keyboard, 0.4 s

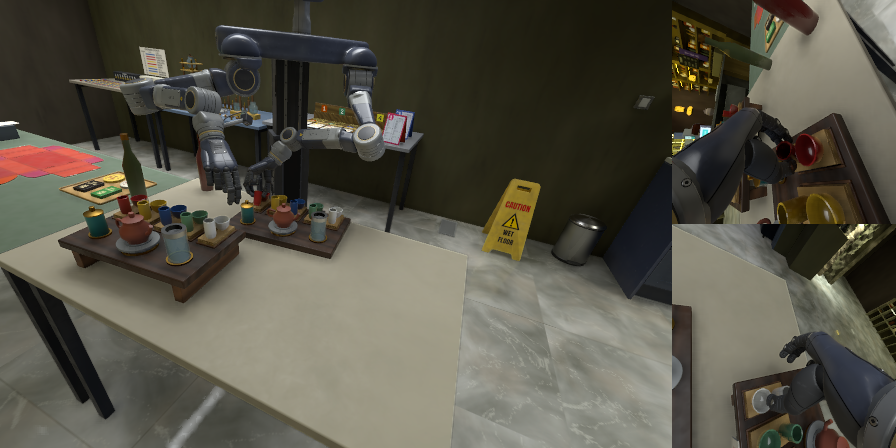R -251 345 728, 0 100 0, 54 0 -84, 61, tips 15 9 124, 24 85 125, 6 85 125, -9 40 66, -21 39 60. L -250 481 1034, 0 90 -44, 100 0 0, 23, tips 14 -26 125, 24 -63 126, 6 -65 126, -10 -40 66, -21 -39 60. Base. Camera 560, 4 49 87, 100 -9 0

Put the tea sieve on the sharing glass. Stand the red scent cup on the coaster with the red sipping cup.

L> x18 thumb 1 -13 -3 index -1 3 -1 middle 0 6 -3 ring 0 0 -5 little 1 0 -4
